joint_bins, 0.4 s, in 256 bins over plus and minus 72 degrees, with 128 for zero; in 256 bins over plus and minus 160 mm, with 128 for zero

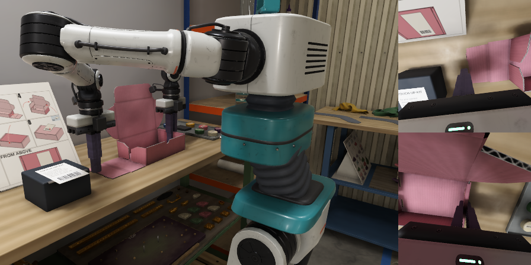R joints 100 21 -117 90 101 -67 63, 478 -89 31, 0 0 -100, 4 -100 0, 9. L joints 98 51 -113 101 92 -73 50, 458 270 30, -1 0 -100, 3 -100 0, 0. Torso joints 392. Base. Camera -267 742 361, 57 -78 -26, -80 -59 1

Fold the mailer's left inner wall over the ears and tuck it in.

128 128 128 128 128 128 128 0 128 128 128 128 128 128 128 0 128 128 128 128
